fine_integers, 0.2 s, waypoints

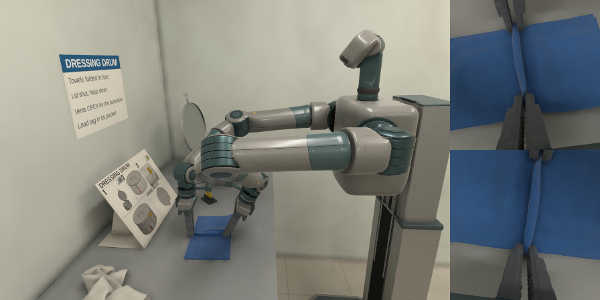R 679 38 14, 0 0 -100, -2 100 0, 8. L 534 34 18, 46 1 -89, 3 -100 0, 4. Base. Camera 389 971 667, 14 -94 -31, -99 -13 -4
67852,3765,1445,361,-31405,-77,796,53380,3368,1785,-30452,-389,-7425,423,0,0,0

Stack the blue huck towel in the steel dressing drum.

67904,3369,1645,465,-31403,-19,2996,53309,3324,1384,-30501,-354,-7300,617,-1,-5,-4
